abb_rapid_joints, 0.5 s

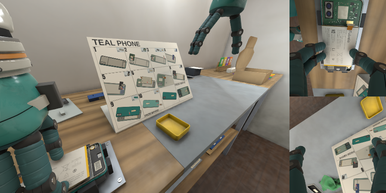R joints 98 71 -68 90 -79 97 132, 510 -281 232, 0 0 -100, 0 100 0, 126, tips 0 -75 146, 12 74 147, -12 74 147. L joints 78 54 -70 135 78 -90 -58, 304 117 62, 1 0 -100, 90 43 1, 46, tips 0 32 145, 12 -31 147, -12 -31 147. Torso joints 466. Base. Camera 199 -12 227, 90 -12 -43, -13 -99 0
T_ROB_R: MoveAbsJ [98.0,71.2,-68.3,90.4,-79.4,97.4,132.2], vmax, fine, tool0;
T_ROB_R: g_MoveTo 126.1;
T_ROB_R: Set_thumb [0.0,-74.9,145.6];
T_ROB_R: Set_index [11.5,73.6,146.7];
T_ROB_R: Set_middle [-11.5,73.6,146.7];
T_ROB_L: MoveAbsJ [78.3,54.1,-69.8,135.2,77.7,-90.5,-57.6], vmax, fine, tool0;
T_ROB_L: g_MoveTo 46.0;
T_ROB_L: Set_thumb [0.0,31.8,145.4];
T_ROB_L: Set_index [11.5,-31.3,146.6];
T_ROB_L: Set_middle [-11.5,-31.3,146.6];
Set_torso [466.0];
Set_base [0.0,0.0,0.0];

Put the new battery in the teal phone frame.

T_ROB_L: MoveAbsJ [78.0,54.1,-70.0,134.6,77.3,-90.1,-58.2], vmax, fine, tool0;
T_ROB_L: g_MoveTo 31.1;
T_ROB_L: Set_thumb [0.0,17.9,142.2];
T_ROB_L: Set_index [11.5,-20.3,144.5];
T_ROB_L: Set_middle [-11.5,-20.4,144.5];
Set_base [-0.1,-0.1,0.0];
